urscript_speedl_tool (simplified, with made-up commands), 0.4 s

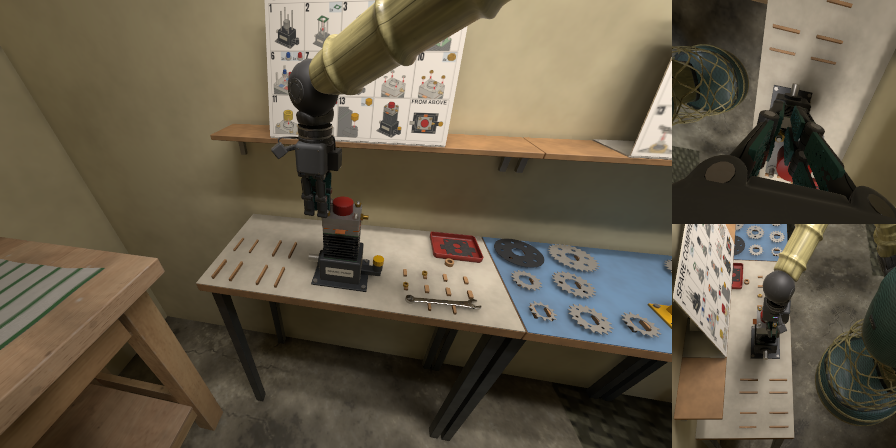R -41 288 483, -1 100 0, 27 1 96, 12. Camera 508, 0 57 82, 100 0 0

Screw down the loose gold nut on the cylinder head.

speedl(in_tool([-0.001, -0.008, 0.001, 0.00, 0.01, -0.39]), a=5)
rq_move(193)
